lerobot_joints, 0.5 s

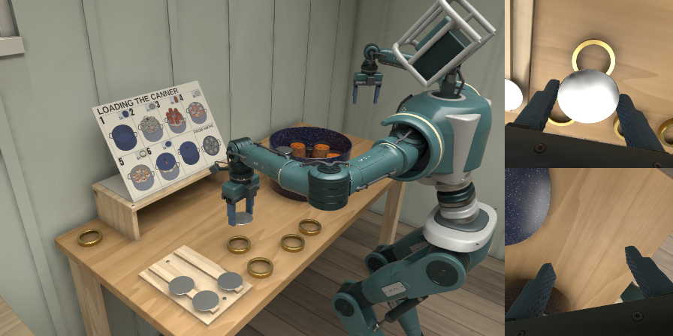R joints 116 69 -103 95 -80 101 -105, 439 -401 250, -1 0 -100, -75 -66 1, 80. L joints 103 86 -106 101 90 -86 15, 388 479 121, 0 1 -100, 0 -100 -1, 65. Torso joints 311. Base. Camera -249 1210 765, 56 -69 -45, -77 -64 1
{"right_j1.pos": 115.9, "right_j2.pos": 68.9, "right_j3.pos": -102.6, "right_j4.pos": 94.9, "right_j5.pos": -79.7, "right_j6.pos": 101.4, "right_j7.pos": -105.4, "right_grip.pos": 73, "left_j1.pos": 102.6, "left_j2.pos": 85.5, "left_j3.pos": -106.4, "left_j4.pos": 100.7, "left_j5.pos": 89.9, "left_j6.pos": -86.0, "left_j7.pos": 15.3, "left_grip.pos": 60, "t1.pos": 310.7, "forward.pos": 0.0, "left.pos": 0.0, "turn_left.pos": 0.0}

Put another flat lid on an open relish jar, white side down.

{"right_j1.pos": 117.2, "right_j2.pos": 68.7, "right_j3.pos": -104.0, "right_j4.pos": 94.7, "right_j5.pos": -79.2, "right_j6.pos": 101.3, "right_j7.pos": -105.6, "right_grip.pos": 73, "left_j1.pos": 113.9, "left_j2.pos": 74.6, "left_j3.pos": -110.5, "left_j4.pos": 115.7, "left_j5.pos": 96.5, "left_j6.pos": -89.8, "left_j7.pos": 40.1, "left_grip.pos": 51, "t1.pos": 308.0, "forward.pos": 0.0, "left.pos": 0.1, "turn_left.pos": 0.0}
